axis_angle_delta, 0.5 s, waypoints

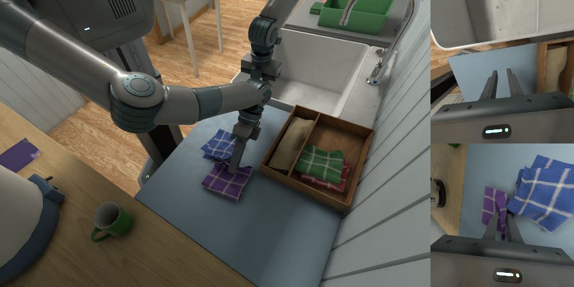R 498 118 29, 22 -52 -82, -44 70 -57, 23. L 336 359 81, 1 0 -100, 92 39 0, 27. Base. Camera 802 -78 669, -54 25 -81, 55 83 -11

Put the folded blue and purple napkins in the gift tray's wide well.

right position: 0.0 -0.2 0.1; rotation: -0.54 -0.82 -0.17 0.1
left position: 0.0 0.0 0.0; rotation: 0.99 0.02 0.11 0.1
base: 0.0 0.0 0.0
